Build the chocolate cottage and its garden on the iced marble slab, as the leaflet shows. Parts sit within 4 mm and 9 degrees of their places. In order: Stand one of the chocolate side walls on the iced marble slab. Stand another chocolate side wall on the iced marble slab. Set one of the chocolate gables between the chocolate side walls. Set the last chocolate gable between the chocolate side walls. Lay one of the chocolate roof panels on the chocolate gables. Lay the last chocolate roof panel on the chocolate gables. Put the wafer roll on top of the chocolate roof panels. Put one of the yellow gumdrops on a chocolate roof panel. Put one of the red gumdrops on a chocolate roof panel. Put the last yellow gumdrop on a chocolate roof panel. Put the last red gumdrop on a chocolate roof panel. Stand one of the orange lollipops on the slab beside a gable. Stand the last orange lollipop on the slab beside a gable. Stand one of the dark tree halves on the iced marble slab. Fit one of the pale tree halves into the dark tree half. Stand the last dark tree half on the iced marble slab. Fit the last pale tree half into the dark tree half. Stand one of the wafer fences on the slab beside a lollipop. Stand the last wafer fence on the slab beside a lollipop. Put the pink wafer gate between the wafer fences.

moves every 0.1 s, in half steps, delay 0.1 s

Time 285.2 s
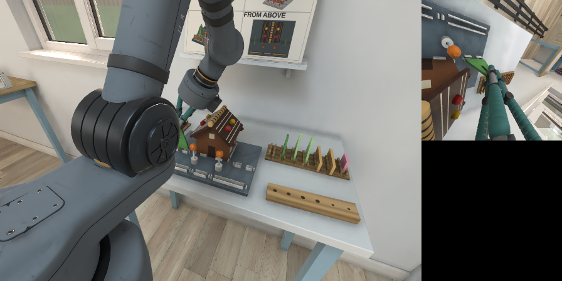C534 R469583386451585519428473436007e489474338

hold
hold
R500504500
R502506501
R502508501
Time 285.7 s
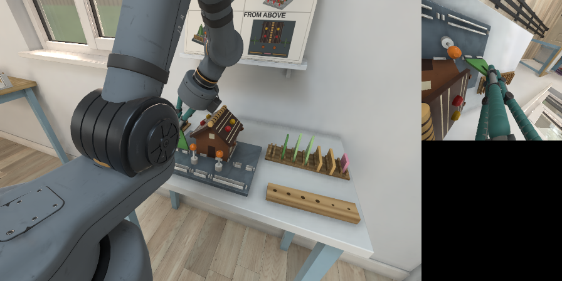C534 R469584386452585519428474436007e489475339

R502508501
R500510500
R500512500
R500512500
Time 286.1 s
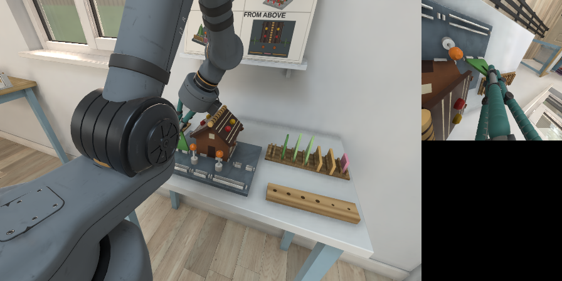C534 R469586386452585519428474436007e490476340

R500508500
R500504500
hold
hold
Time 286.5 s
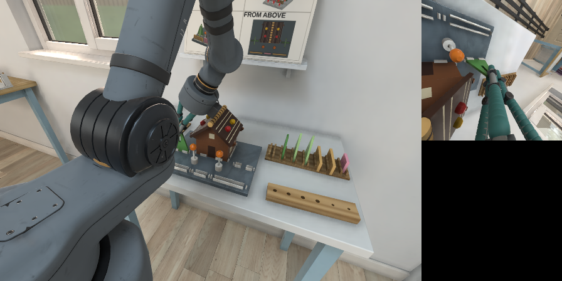C534 R469587386451585519428474436007e490476341

R500504500500500500508
hold
R500502500
hold
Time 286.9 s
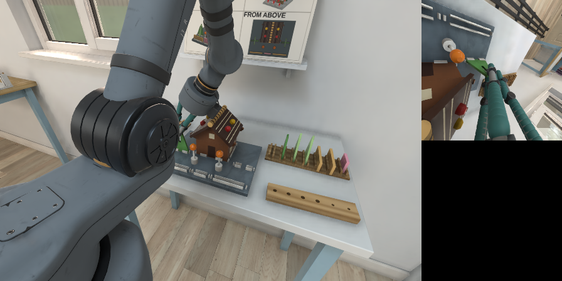C534 R469588386451585519428474436016e490477341

hold
hold
R507488499
R515474495498500499504
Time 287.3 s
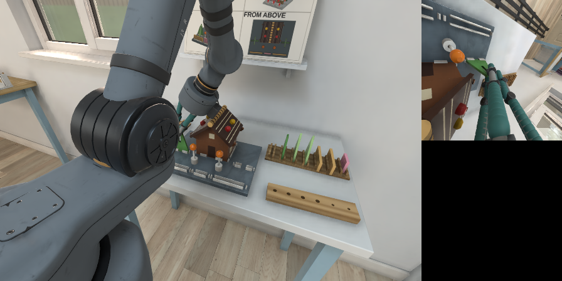C534 R469588386451585519428473436016e490476341

R521462491501500498500
R524454489501498498500
R531438489499494493497
R541424489499490487500
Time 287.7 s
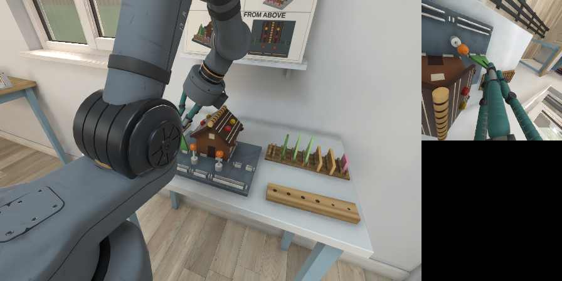C534 R475576384454587519428476434019e489472332

R557422489500488485500
R572428489500486485500
R588444492498486484500
R601458492499486482500
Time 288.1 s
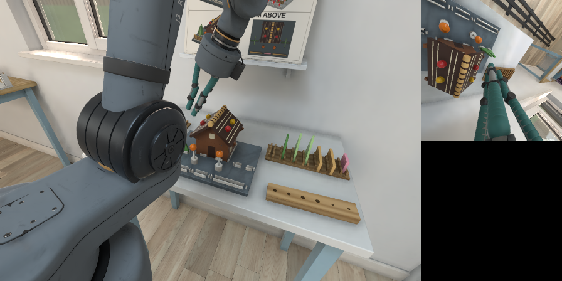C534 R488562382462591516432484429017e488469325

R604474494499484482500
R609486494498484484500
R610496496500486485500
R612504497501486483500
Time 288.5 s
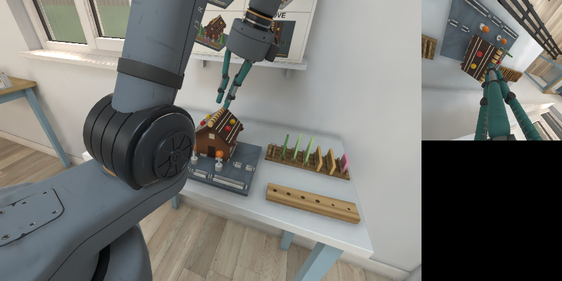C534 R514556381474596511440493421017e499472327

R612510497501486481500
R609514498501486481500
R611518499501486481500
R611520499501488481500
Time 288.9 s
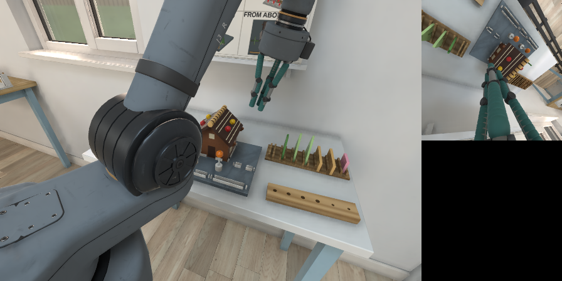C534 R536558380484598510447499415017e507477329

R609524498501488481500
R607530499501486481500
R601542503501486481500
R592552504501488481500
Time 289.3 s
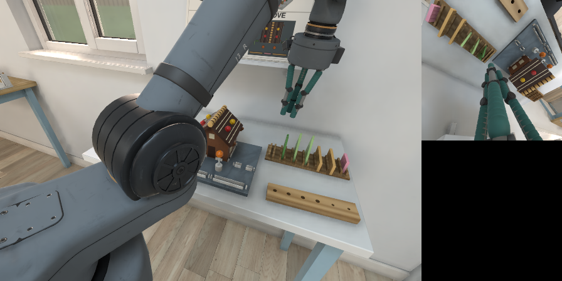C534 R559565380496600509456506410017e518486332

R567554506502490486500
R539548506502494490500
R517532507
R505518504
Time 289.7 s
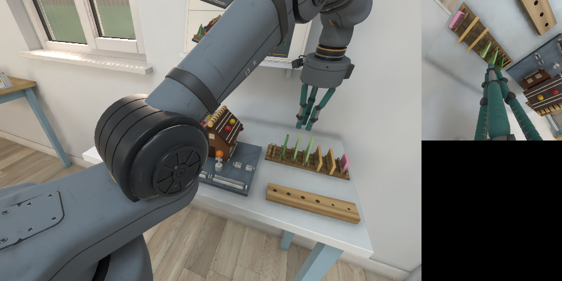C534 R571575381503600509462510408017e525494335

R501510503
R499506502
R499504502
hold
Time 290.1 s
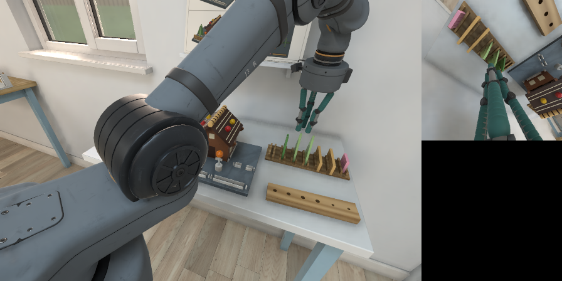C534 R572577381504599510462510408017e526495335

hold
hold
R499504502
R499510502
R499518502
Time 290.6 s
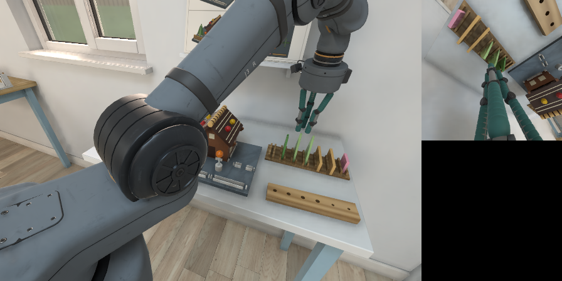C534 R572578382504599510463510408017e526495335

R499524502
R501522503
R501518503
R499510502
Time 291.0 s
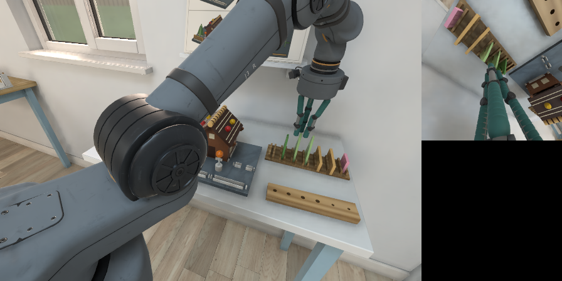C534 R572583382504599510463510408017e526496336

hold
R500500500
hold
R500500500498500499490
hold
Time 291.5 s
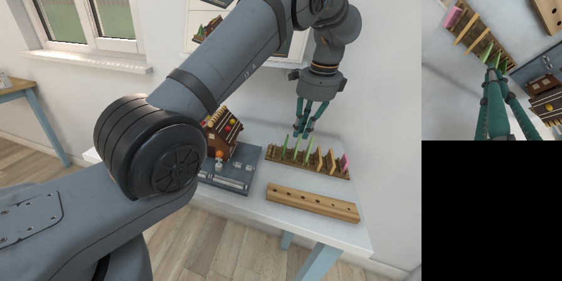C534 R572584382504599509463510408017e526496336

hold
hold
hold
hold
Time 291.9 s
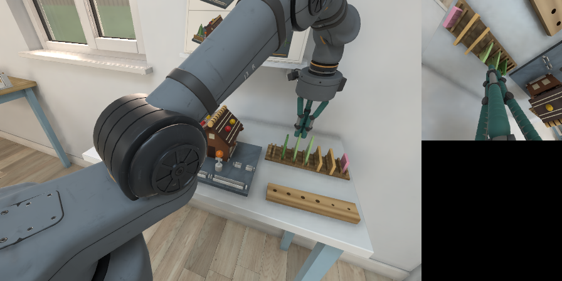C534 R571584382504600509463510408008e526497337

hold
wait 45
R500486500
R500470500
R496454494
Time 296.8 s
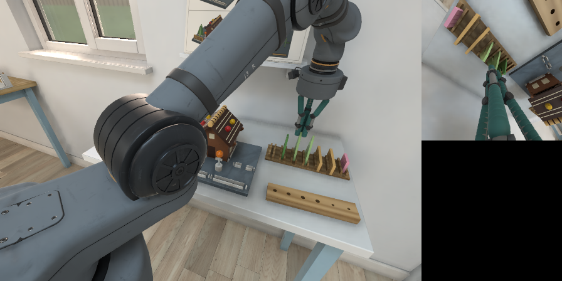C534 R572582382504600509463510408007e526496337

R490442487
R478426480
R465414475
R450410475
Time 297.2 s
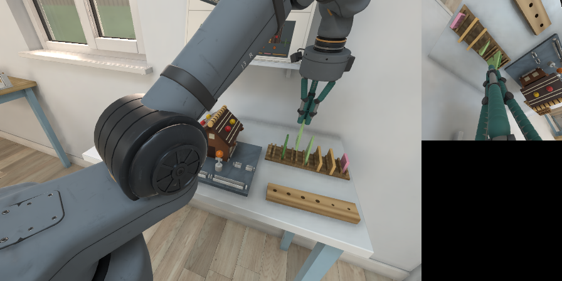C534 R568567379505599509463510408007e522490333

R440414477e456448466
R429420483
R420430488
R408444496
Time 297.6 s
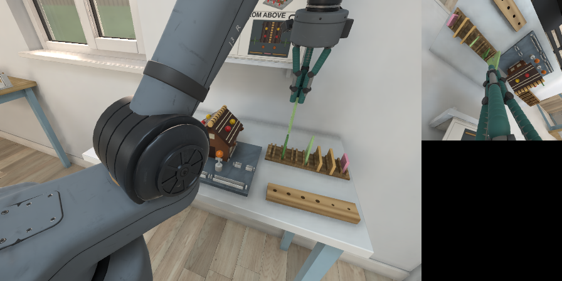C534 R555549374505599510463511408007e512478326

R402454502
R397466507
R395476512
R391486517
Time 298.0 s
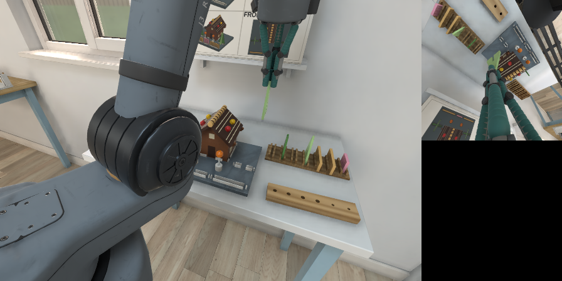C534 R534539375505599510463511408007e497470321

R392494520
R391500522499500502500
R393504522
R395508523
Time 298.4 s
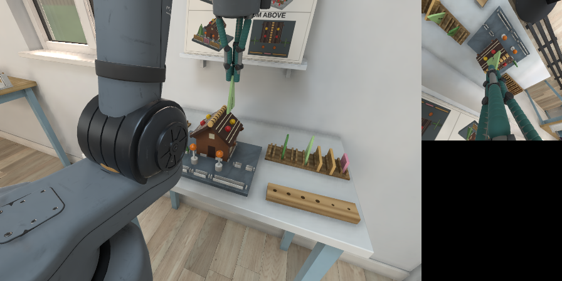C534 R510538379505599509463511408007e483466319

R396514521
R397524522499500502500
R400536521
R410552518e471500512
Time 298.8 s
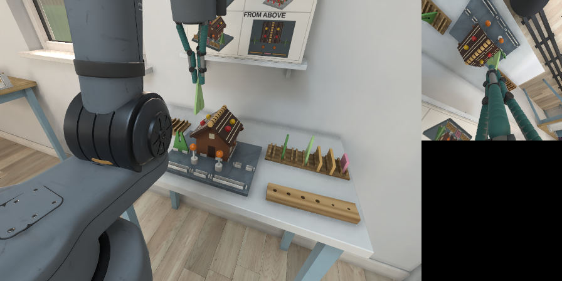C534 R487542384505599509462510408007e472465319

R427564515
R455566509
R479556504
R495536502
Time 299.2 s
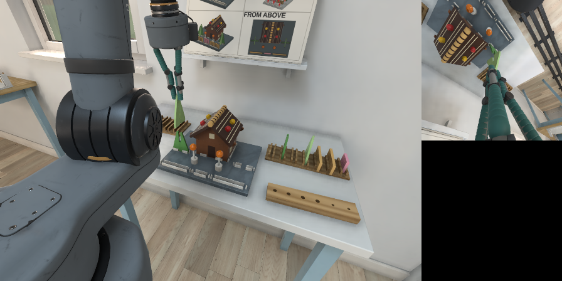C534 R473557386505600508462510408007e466465324

R500516500
R501508498
R501506498
R502504501
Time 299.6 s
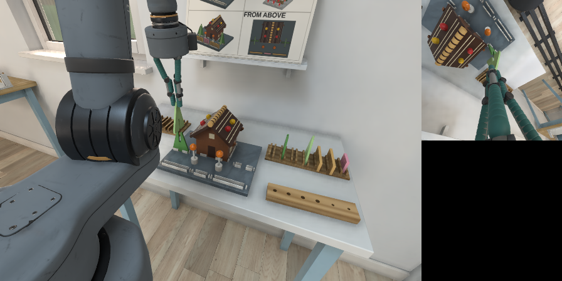C534 R473560386504600509462510408007e466466324

hold
hold
hold
R500504500502502501500
R500510500
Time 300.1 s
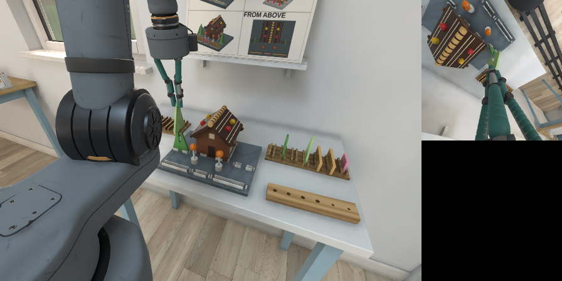C534 R473561386504599509462510408007e466466325

R500512500
R499514502
R499518502
R500522500
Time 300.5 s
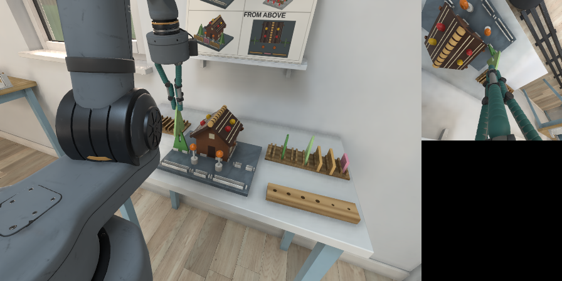C534 R473564387504599509461510408007e466466326

R501526498
R500528500
R498526499
R500520500
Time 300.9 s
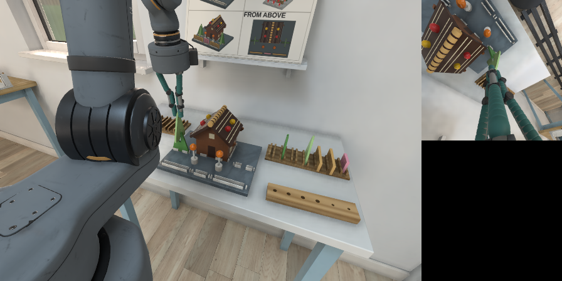C534 R473569386504599509461510408007e466466328

R500514500
R500512500
R500512500
R500510500
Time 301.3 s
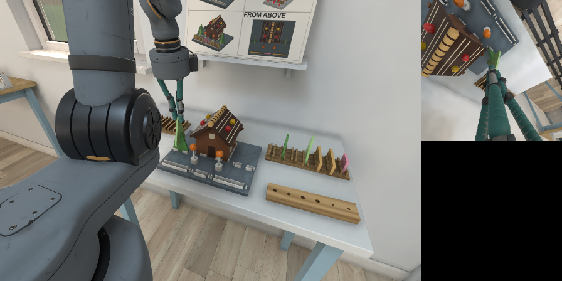C534 R473573386504599510462510408007e466467330

hold
R500502500
hold
hold
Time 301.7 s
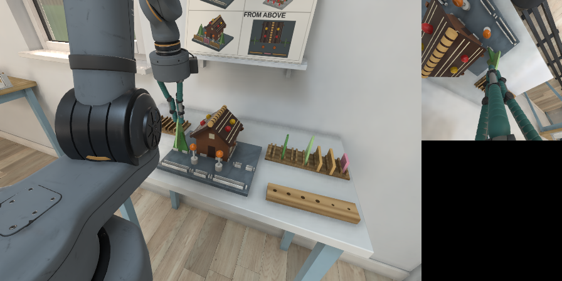C534 R473574386504599510461510408007e467467330

hold
R500508500
R501518498
R500524500
R500526500
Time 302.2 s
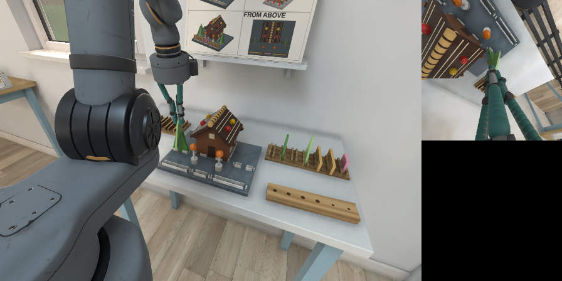C534 R473577386504599510462510408007e467468332

R498524499
R498520499
R500514500
R502508501
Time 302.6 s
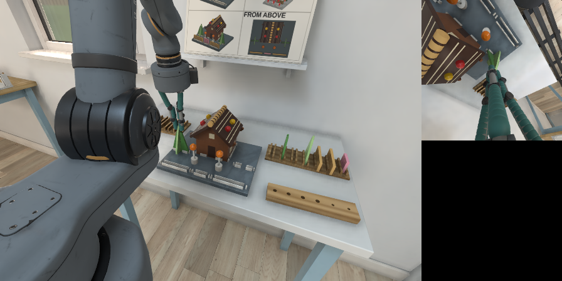C534 R473581386504599509462510408007e467469335

hold
hold
hold
R500502500498498499509
hold
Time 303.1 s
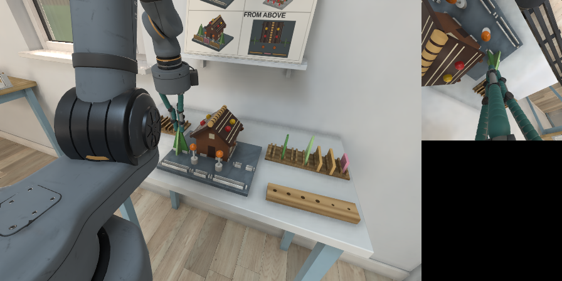C534 R473582386504599510462510408007e467469335

R500502500500500500500
hold
hold
hold
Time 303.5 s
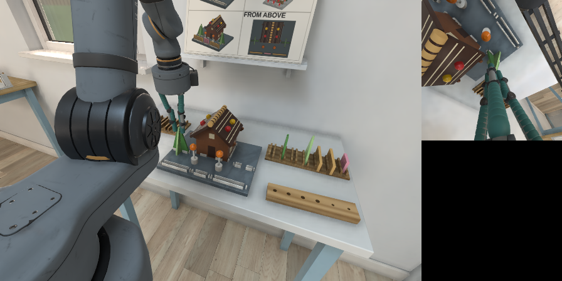C534 R473582386504600509462510408017e467469336

R499486497
R500470496
R502452494500494500504
R509442495498488499500
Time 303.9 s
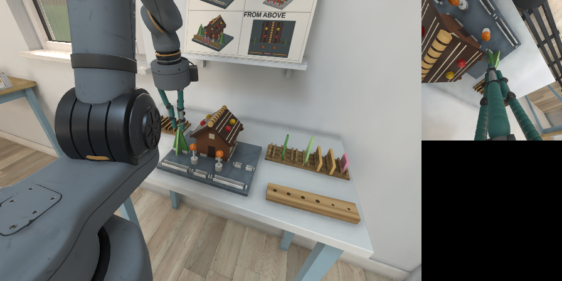C534 R473576385504599509464510407017e467467331

R531434493498480499500
R558430492496472500497
R584444492496468500500
R599466492496468500500
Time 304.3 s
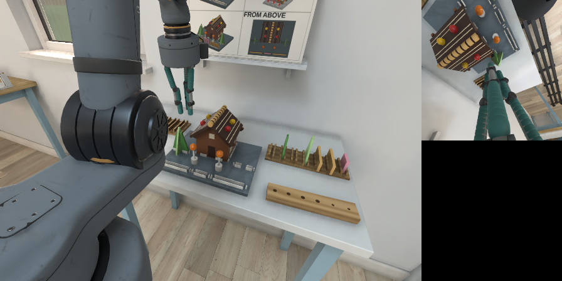C534 R482563384503600508479509403018e470466325

R605486492496468500500
R606496495496468500500
R607504493496468498500
R607508493496468498500
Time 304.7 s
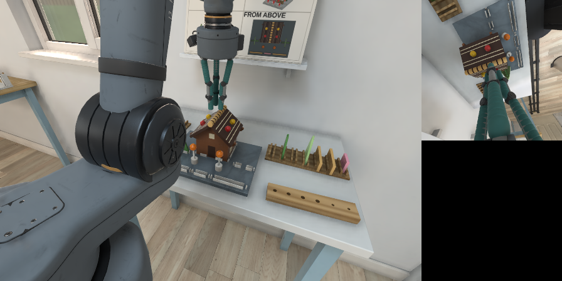C534 R508560383500600505507505400018e486469327

R604512494496470498500
R606516495498470499500
R604518496498468499500
R604520496499468497500
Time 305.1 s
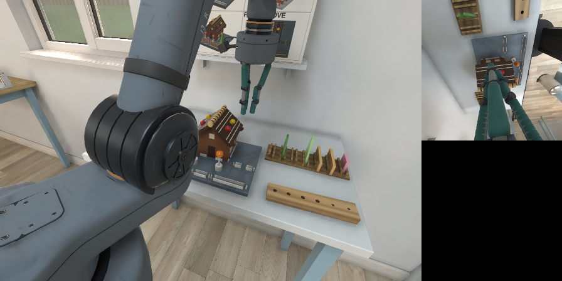C534 R528563382499600503527503404018e497473330

R602526495499468497500
R600532494497468497500
R595542496497468497500
R583552498498470499500
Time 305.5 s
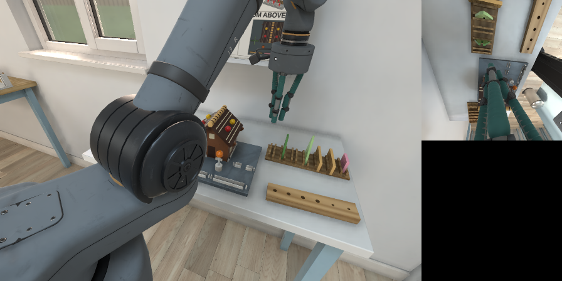C534 R550569381499600500550501413018e512483335

R559554499499478497500
R533548499501488498500
R510530502
R501514503
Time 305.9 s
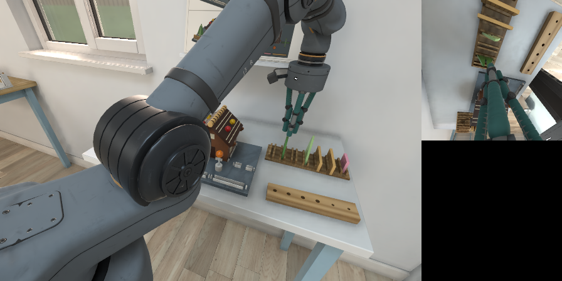C534 R561581380498600499562500421018e523495338

R499508502
R499506502501500498500
hold
hold
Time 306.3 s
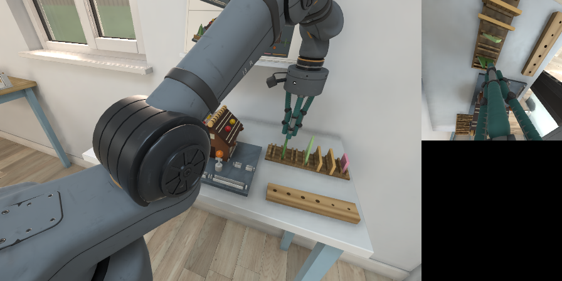C534 R561582380500600499562500421018e523495338

R500500500
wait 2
R500506500
R500514500
R500524500
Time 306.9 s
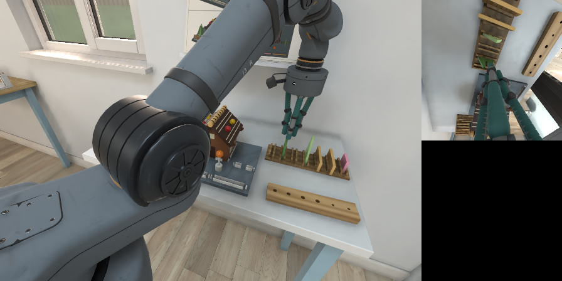C534 R561583380500600500562500421018e523495338

R500530500
R500528500
R500524500
R500514500
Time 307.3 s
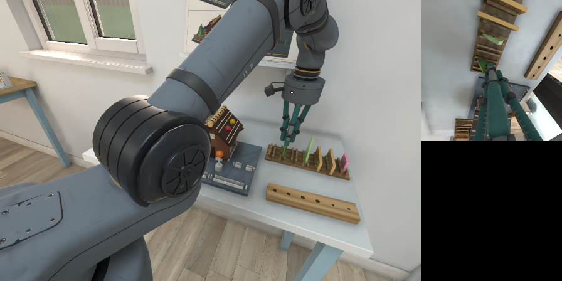C534 R561589380500600499562500421018e524497339

hold
hold
R500498500500500500489
hold
hold
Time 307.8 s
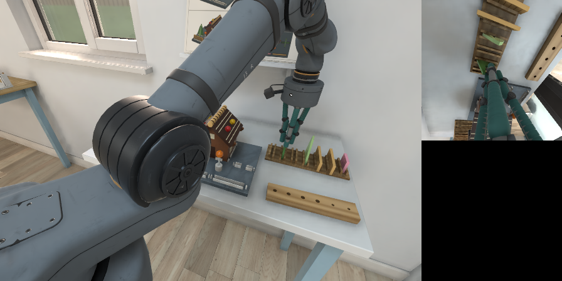C534 R561590380500600500562500421017e524497339

hold
hold
hold
hold
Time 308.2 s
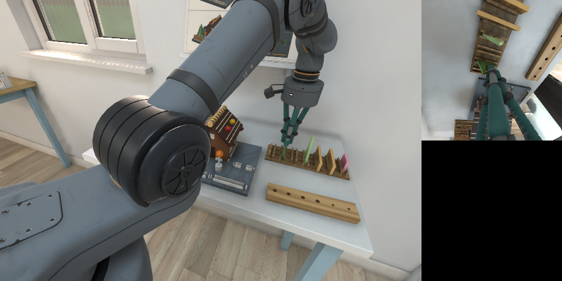C534 R561590380500600499562500421007e524497340

hold
R500488500
R500474500
R500464500500496500500
R498460499500490500500
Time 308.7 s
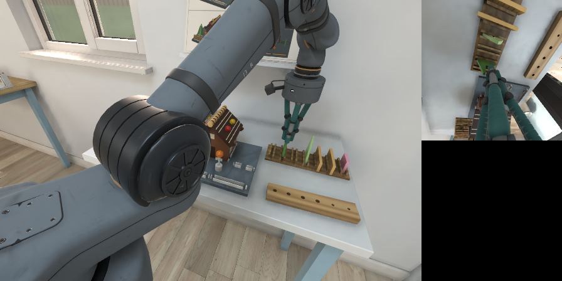C534 R561586380500600500562500422007e523496339

R496460498500480500500
R497458497500470500500
R493458495500466500500
R492458494500464500500
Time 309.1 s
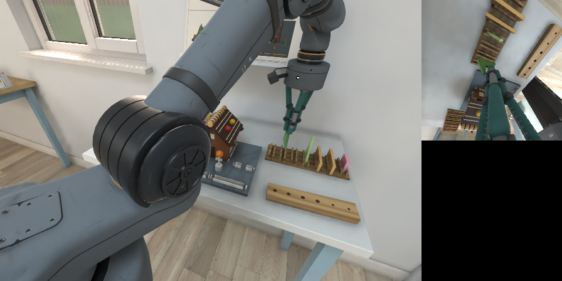C534 R561577380500600500575500434007e522493337

R487462490500464500500
R481464488499466502500
R474470485497466501500
R469476481498464499500
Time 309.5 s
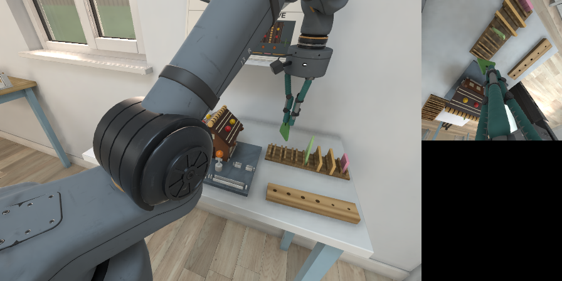C534 R557569378500600500590500456007e519488334

R465486479500464500500
R464492476499466502500
R463498476499466502500
R464504478499466502500
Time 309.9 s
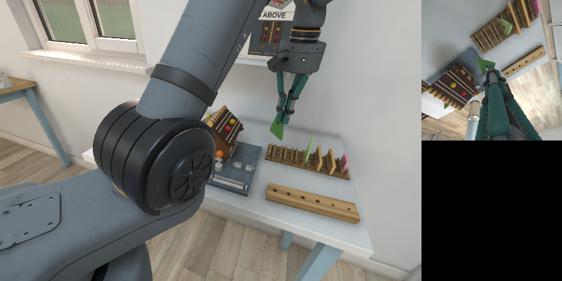C534 R550566373500600500598500482007e514481329

R462508477499464502500e485484474
R464512478498464499500e485486474
R465514479500466500500
R465516481499466502500
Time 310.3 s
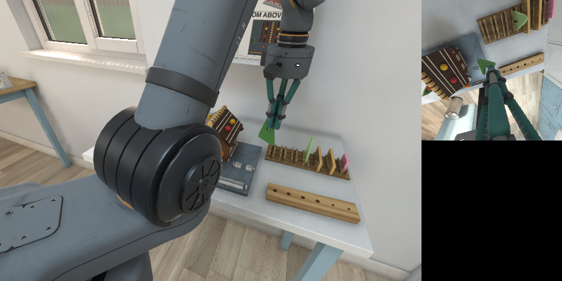C534 R542568368501600500600499510007e509476323

R467520482499464502500
R468524484499464502500
R469528485499466502500
R472530488500466500500
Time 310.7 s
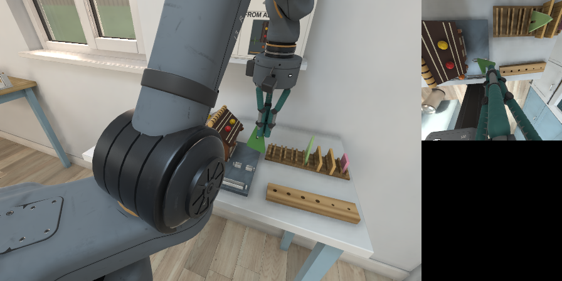C534 R534573364500600500593500536007e506474319

R476532494500466500500
R480534496500468500500
R484532497499476502500
R489528500499484502500
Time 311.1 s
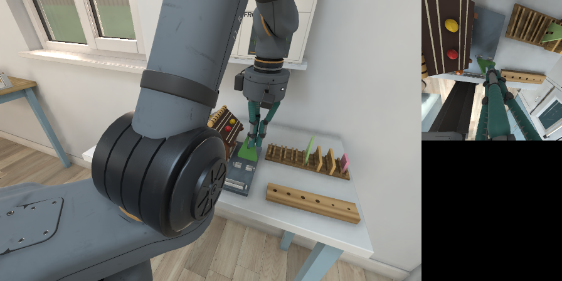C534 R529580362500600500581500558007e505474319

R496520500
R498512499
R498506499
R500504500
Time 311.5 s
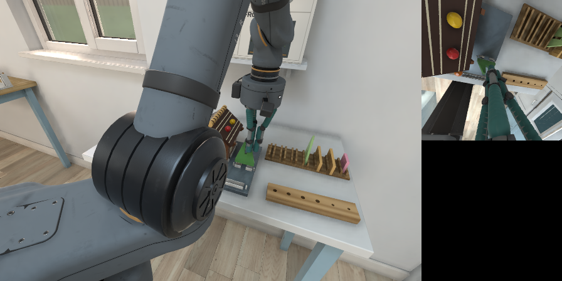C534 R528584362499600499579501562007e506475321

R500504500
hold
R500500500
hold
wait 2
